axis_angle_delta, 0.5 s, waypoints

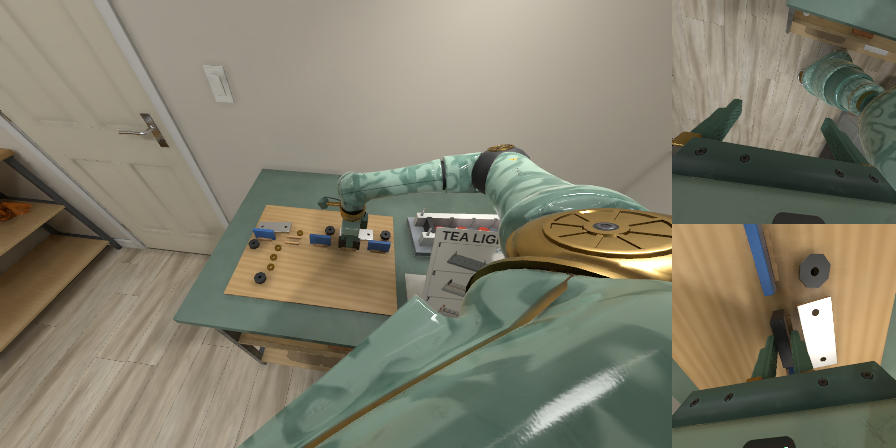R 413 -339 904, 1 0 -100, 71 -70 0, 19. L 344 290 1196, 0 0 -100, -70 -72 0, 110. Base. Head -37 49. Camera 100 -47 1465, 53 -40 -75, -60 -80 0

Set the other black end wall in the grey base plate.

right position: 0.0 0.0 4.0; rotation: 0.22 -0.83 -0.50 0.1; gripper: 0.0
base: 0.0 0.0 0.0
head: 0.1 0.0
